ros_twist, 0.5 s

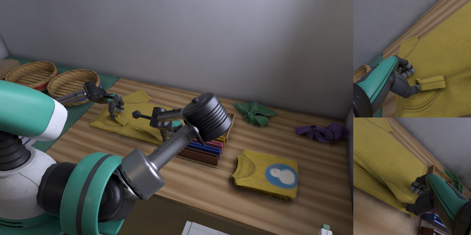R 548 -196 862, -1 0 -100, 99 -11 -1, 37, tips 15 21 124, 21 73 125, 4 73 125, -13 72 121, -27 75 109. L 640 84 867, 0 -1 -100, -99 12 0, 37, tips 15 -21 124, 21 -73 125, 4 -72 125, -12 -73 122, -27 -75 109. Base. Camera -241 -473 1680, 73 22 -65, 26 -96 -3

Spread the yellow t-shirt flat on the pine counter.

right_twist: {linear: {x: 0.017, y: -0.003, z: -0.001}, angular: {x: 0.00, y: 0.00, z: 0.00}}
right_gripper: {position: 0.036}
right_thumb: {thumb_x: 0.000, thumb_y: 0.000, thumb_z: 0.000}
right_index: {index_x: 0.000, index_y: -0.002, index_z: 0.002}
right_middle: {middle_x: 0.000, middle_y: 0.000, middle_z: 0.000}
right_ring: {ring_x: 0.000, ring_y: 0.000, ring_z: 0.000}
right_little: {little_x: 0.000, little_y: 0.000, little_z: 0.000}
left_twist: {linear: {x: 0.019, y: -0.004, z: -0.001}, angular: {x: 0.00, y: 0.00, z: 0.00}}
left_gripper: {position: 0.036}
left_thumb: {thumb_x: 0.000, thumb_y: 0.000, thumb_z: 0.000}
left_index: {index_x: 0.000, index_y: 0.002, index_z: 0.000}
left_middle: {middle_x: 0.000, middle_y: 0.000, middle_z: 0.000}
left_ring: {ring_x: 0.000, ring_y: 0.000, ring_z: 0.000}
left_little: {little_x: 0.000, little_y: 0.000, little_z: 0.000}
cmd_vel: {linear: {x: 0.000, y: 0.000}, angular: {z: 0.000}}
